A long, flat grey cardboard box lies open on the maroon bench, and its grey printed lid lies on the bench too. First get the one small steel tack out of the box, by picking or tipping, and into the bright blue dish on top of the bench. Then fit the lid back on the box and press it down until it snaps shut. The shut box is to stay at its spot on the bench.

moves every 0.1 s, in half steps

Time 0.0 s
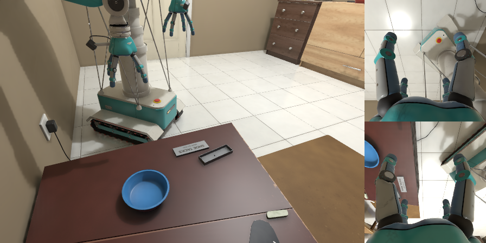C534 R451558404500600499538501593126t500427623i572500623m500572623r428500623e384483389 L492536489500600500461500408126t500573623i573500623m500427623r427500623e535471547

R500498500 L500498500
Ri502500499r498500499
Ri509500496r491500496
Ri512500494r488500494
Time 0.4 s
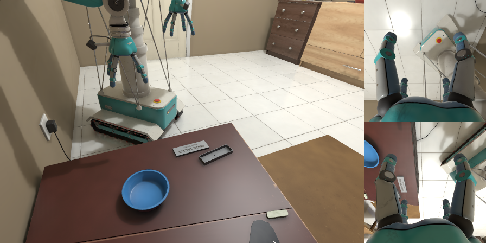C534 R451559404500600499538501593126t500427623i574500622m500572623r426500622e384483389 L492536489500600500461500408126t500573623i573500623m500427623r427500623e535471547

Ri520500488r480500488
hold
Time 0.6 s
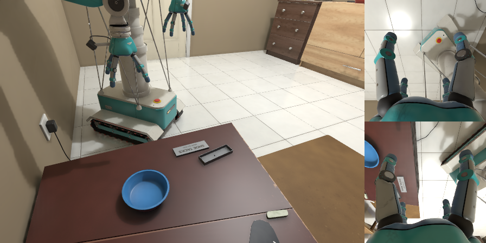C534 R451559404500600499538501593126t500427623i581500619m500572623r419500619e384483389 L492536489500600500461500408126t500573623i573500623m500427623r427500623e535471547

Ri512500491r488500491
Ri506500495r494500495
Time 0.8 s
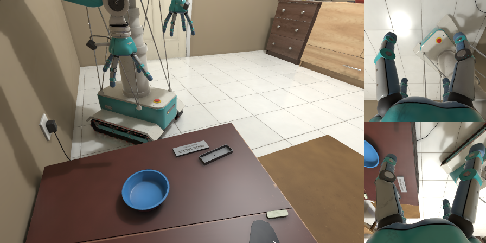C534 R451559404500600499538501593126t500427623i593500611m500572623r407500611e384483389 L492536489500600500461500408126t500573623i573500623m500427623r427500623e535471547

hold
Rt500501500m500499500
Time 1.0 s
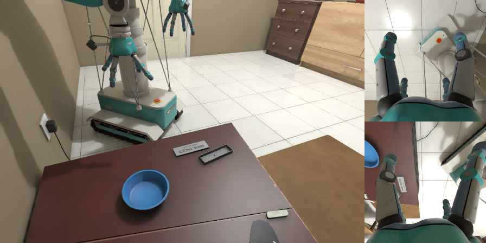C534 R451559404500600499538501593126t500427623i595500610m500572623r405500610e384483389 L492536489500600500461500408126t500573623i573500623m500427623r427500623e535471547

R507496498500502500500t500509500m500491500
R523492491500506500500t500512500m500488500
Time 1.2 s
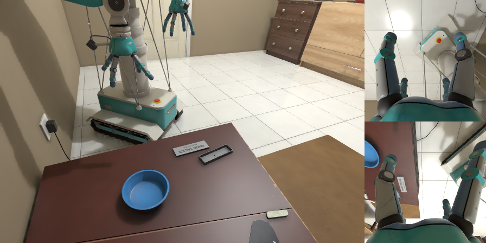C534 R452558404500600499538501592126t500430623i596500609m500570624r404500609e385483389 L492536489500600500461500408126t500573623i573500623m500427623r427500623e535471547

R541490486500510500500t500511500m500489500
R557486480500512500500t500508499m500490499
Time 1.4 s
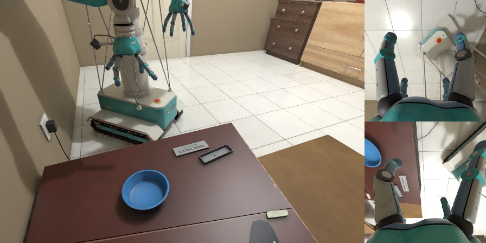C534 R455558403500600499541501591112t500437624i596500609m500563624r404500609e388484388 L492536489500600500461500408126t500573623i573500623m500427623r427500623e535471547

R569484474500516500500t500506500m500490500
R580482471500520500500t500505500m500489500
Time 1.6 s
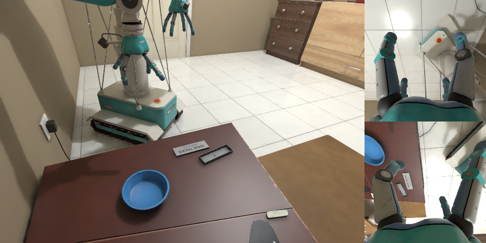C534 R464556399500600499547501588100t500443623i596500609m500556623r404500609e394486388 L492536489500600500461500408126t500573623i573500623m500427623r427500623e535471547

R584480470500520500500t500506500m500488500
R586480471500520500500t500507500m500489499
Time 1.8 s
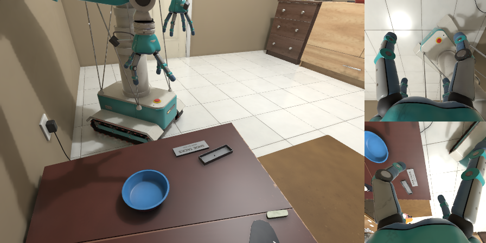C534 R473554396499600500554501584091t500445623i596500609m500549623r404500609e403489387 L492536489500600500461500408126t500573623i573500623m500427623r427500623e535471547

R584480470500520500500t500508500m500489495
R585480468498520499500t500508500m500488491
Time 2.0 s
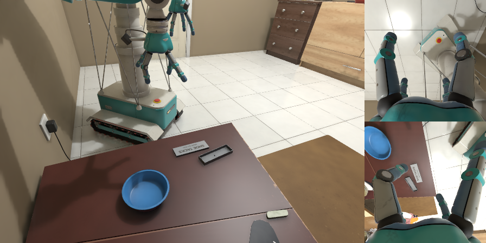C534 R483552392499600500560500580079t500450623i596500609m500543622r404500609e411490388 L492536489500600500461500408126t500573623i573500623m500427623r427500623e535471547

R585480468498520499500t500508499m500487489
R587480469501520498500t500507497m500488492
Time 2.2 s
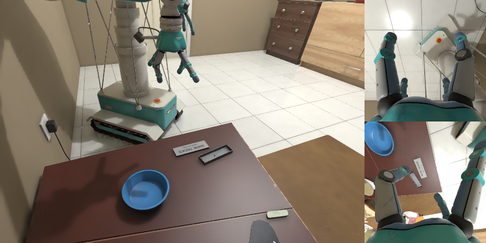C534 R492550389499600500566501575066t500455623i596500609m500534616r404500609e420490388 L492536489500600500461500408126t500573623i573500623m500427623r427500623e535471547

R585480468501520498500t500508494m500496495
R585480468498520499500t500510492m500497499
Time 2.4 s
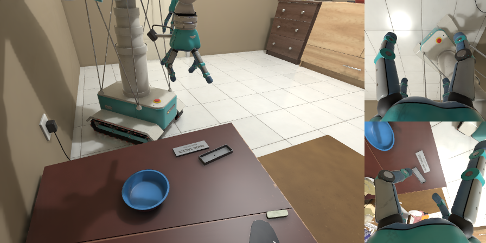C534 R502548385500600501572500569055t500460620i596500609m500529612r404500609e430490389 L492536489500600500461500408126t500573623i573500623m500427623r427500623e535471547

R584480470498520499500t500512491m500498500
R584480470498520499500t500511495m500495498
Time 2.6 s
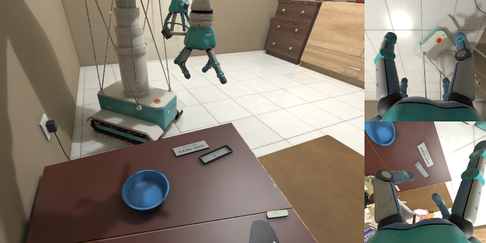C534 R511546382500600500577500564048t500467615i596500609m500528611r404500609e440488391 L492536489500600500461500408126t500573623i573500623m500427623r427500623e535471547

R578480471498518499500t500510498i498500502m500484492r502500502
R571482475498516499500t500497502i500500499m500499500r500500499
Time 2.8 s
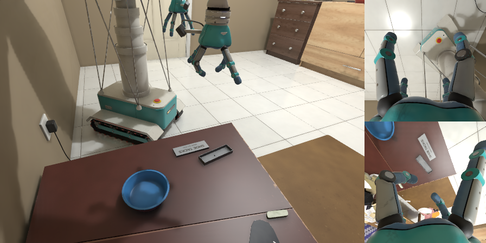C534 R520545378500600500582500558037t500473613i596500609m500524609r404500609e450485394 L492536489500600500461500408126t500573623i573500623m500427623r427500623e535471547

R555486479498514499500t500498498
R539488485498510499500t500498498i501500499r499500499
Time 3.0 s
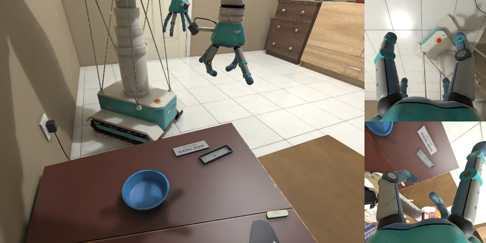C534 R527543376499600500585500553038t500471614i594500610m500522610r406500610e458481398 L493536489500600500461500408126t500573623i573500623m500427623r427500623e535471547

R521490489t500503498
R507494496500502500500t500502499i502500498r498500498
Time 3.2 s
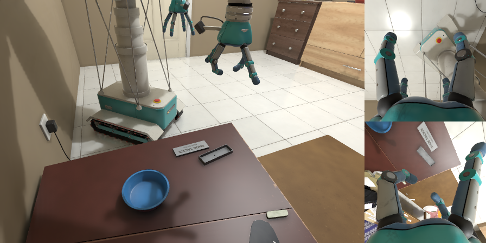C534 R530543375499600500586500552040t500472612i594500611m500526611r406500611e462479399 L492536489500600500461500408126t500573623i573500623m500427623r427500623e535471547

Ri503500497r497500497
hold
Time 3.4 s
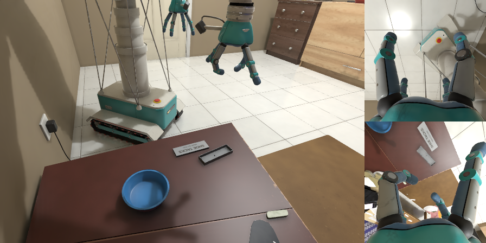C534 R530542375499600500586500551039t500473611i594500611m500526611r406500611e463478400 L492536489500600500461500408126t500573623i573500623m500427623r427500623e535471547

hold
hold
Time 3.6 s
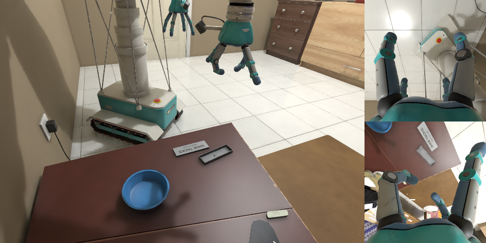C534 R530543375499600500586500551039t500473611i594500611m500526611r406500611e463478400 L492536489500600500461500408126t500573623i573500623m500427623r427500623e535471547

hold
R498496499
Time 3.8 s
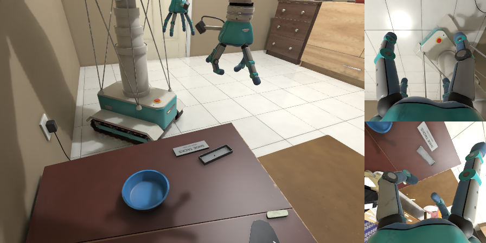C534 R530543375499600500586500551039t500473611i594500611m500526611r406500611e463478399 L492536489500600500461500408126t500573623i573500623m500427623r427500623e535471547

hold
hold
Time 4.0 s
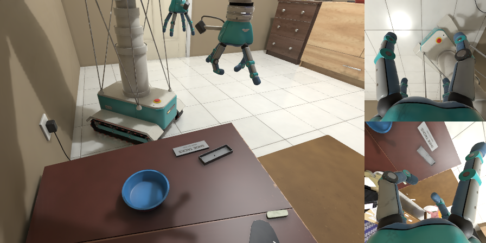C534 R530542374499600500586500551039t500473611i594500611m500526611r406500611e463478399 L492536489500600500461500408126t500573623i573500623m500427623r427500623e535471547

hold
R498498501 L498500501
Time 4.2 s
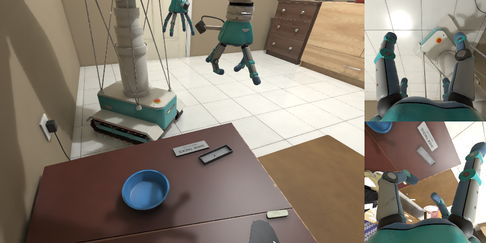C534 R530542374499600500586500551039t500473611i594500611m500526611r406500611e463478399 L492536489500600500461500408126t500573623i573500623m500427623r427500623e535471547

R498506501e498516499 L498508501e501510498
R498518499e498530499 L498518501e502522499
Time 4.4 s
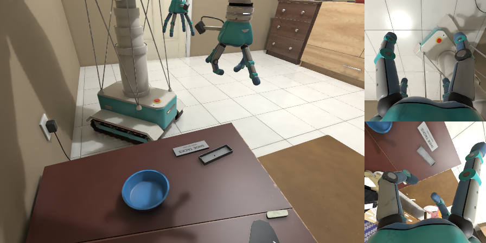C534 R530543374499600500586500551039t500473611i594500611m500526611r406500611e462480399 L492537489500600500461500408126t500573623i573500623m500427623r427500623e535472547

R499530502e499540498 L498526499e505532497
R499534502e497546495 L500532500e505540497
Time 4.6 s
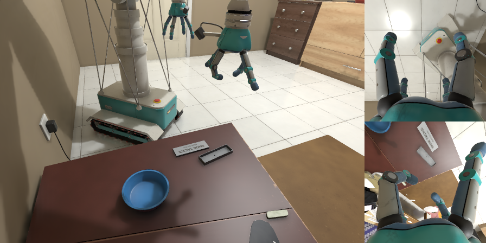C534 R529547375499600500586500551039t500473611i594500611m500526611r406500611e462484399 L492541489500600500461500408126t500573623i573500623m500427623r427500623e535476547

R498542501e497550495 L498540501e505546497
R500548500e501550498 L498548499500500500500e505550497
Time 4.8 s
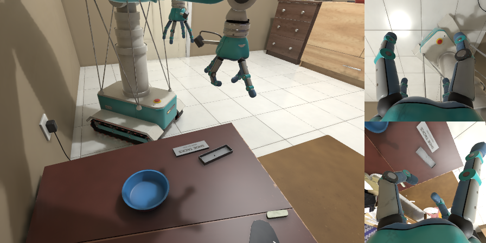C534 R529552375499600500586501551039t500473611i594500611m500526611r406500611e462490399 L492545489500600500461500408126t500573623i573500623m500427623r427500623e536481547

R500544500e501550496 L498544499e505548497
R499538502e498548493 L500538500e507544496
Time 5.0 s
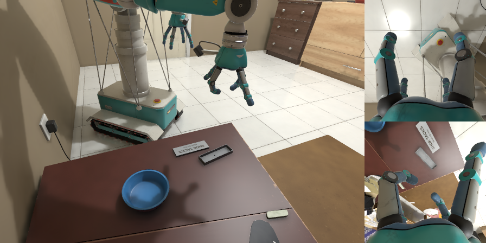C534 R529558375499600500586501551039t500473611i594500611m500526611r406500611e462495398 L492551489500600500461500408126t500573623i573500623m500427623r427500623e536486546

R498536499500500500500e498548493 L500536500500500500500e507544496
R498538499e498550493 L498538501e507546498
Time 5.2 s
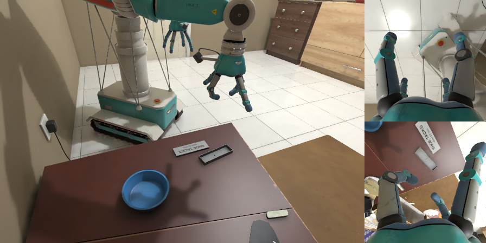C534 R529562375499600500586501551039t500473611i594500611m500526611r406500611e462501398 L492555489500600500461500408126t500573623i573500623m500427623r427500623e537491546

R498536501e496548491 L498536501e507546496
R498538501e498548493 L499536502e507546496
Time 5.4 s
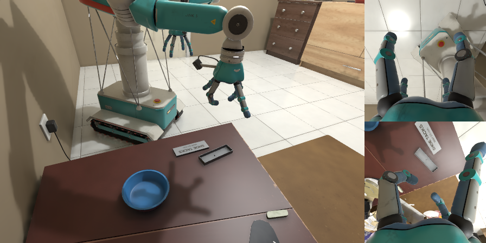C534 R529567375499600500586501551039t500473611i594500611m500526611r406500611e461506397 L492560489499600500461500408126t500573623i573500623m500427623r427500623e538496545

R498536499e500548494 L500536500e507546496
R500534500e498548491 L500536500e507546496
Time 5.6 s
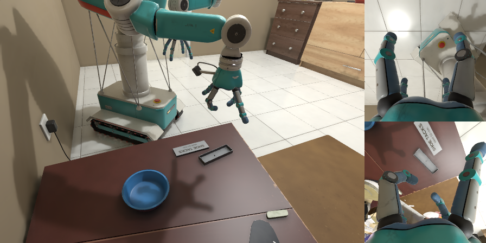C534 R529571375499600500586501551039t500473611i594500611m500526611r406500611e461511396 L492564489499600500461500408126t500573623i573500623m500427623r427500623e538501545

R498538501e498548491 L498536499e507548496
R499538502502500501500e500548494 L498536499e507548496
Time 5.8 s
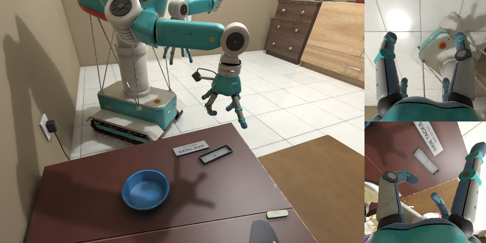C534 R529576375499600500586501551039t500473611i594500611m500526611r406500611e460517395 L492569489499600500461500408126t500573623i573500623m500427623r427500623e539507544

R499536502e500548492 L498536499499500502500e508546494
R500536500e498548491 L499538502e509548496
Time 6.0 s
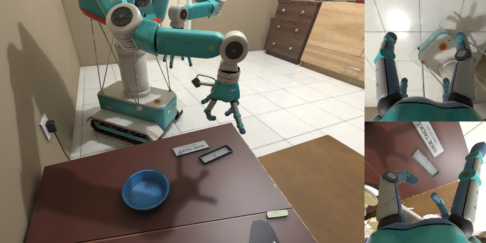C534 R529580375499600501586501551039t500473611i594500611m500526611r406500611e460522394 L492573489499600500461500408126t500573623i573500623m500427623r427500623e540512544

R498538499e498550491 L499540502e507552496
R498536499e496550491 L500536500e506550493
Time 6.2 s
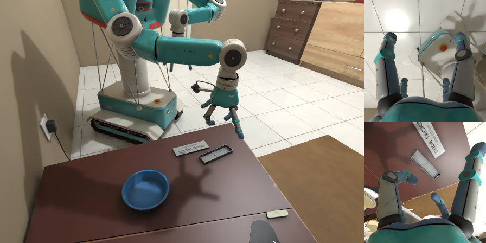C534 R529585375499600501586501551039t500473611i594500611m500526611r406500611e460527393 L492578489498600500461500408126t500573623i573500623m500427623r427500623e541517544

R499536502e498548491 L500536500e506548491
R500536500e498548491 L498536499e506550491
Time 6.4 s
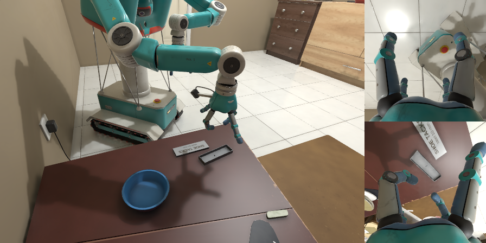C534 R529588375499600501586501551039t500473611i594500611m500526611r406500611e459533392 L492581489499600500461500408126t500573623i573500623m500427623r427500623e542523543

R500536500e498550491 L498538501e506552493
R500536500e498550491 L499538502e506552493
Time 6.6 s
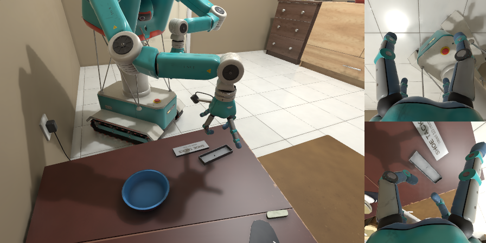C534 R529594375499600501586501551039t500473611i594500611m500526611r406500611e459538391 L492586489498600500461500408126t500573623i573500623m500427623r427500623e543528542

R500538500e498550491 L500540500501500498500e506552493
R500536500e498548491 L500538500e506550491
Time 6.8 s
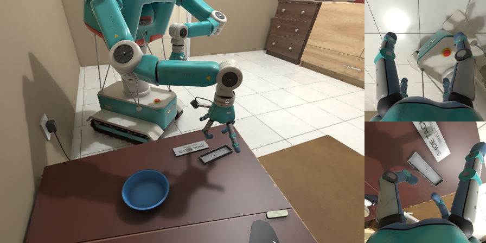C534 R529598375499600501586501551039t500473611i594500611m500526611r406500611e459544390 L492591489499600500461500408126t500573623i573500623m500427623r427500623e543534541

R500534500e498548491 L500536500e506550491
R500530500e497546489 L500532500e508550492
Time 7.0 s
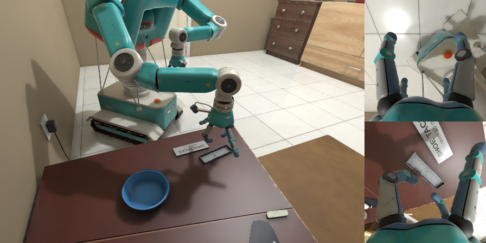C534 R529601375499600501586501551039t500473611i594500611m500526611r406500611e459549389 L492594489499600501461500408126t500573623i573500623m500427623r427500623e544540540

R500522500499500498500e497544487 L500526500e509548490
R502512499e499532489 L500518500e508536492
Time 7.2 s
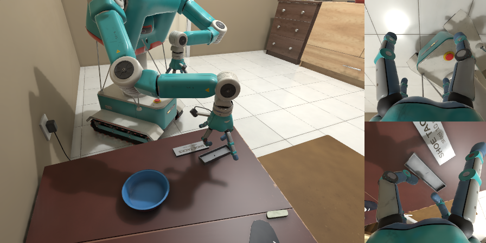C534 R529605375499600501586501551039t500473611i594500611m500526611r406500611e458554388 L492598489499600501461500408126t500573623i573500623m500427623r427500623e545545539

Re501516496 L501506498499500498500e503516495
hold
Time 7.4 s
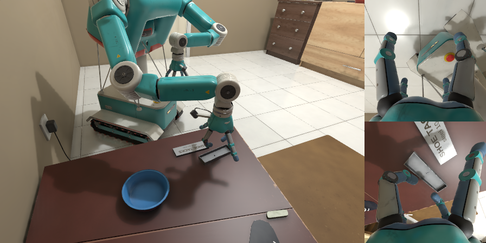C534 R530606374500600500586500551039t500473611i594500611m500526611r406500611e458556387 L492600489500600500461500408126t500573623i573500623m500427623r427500623e546547539

hold
R498502501
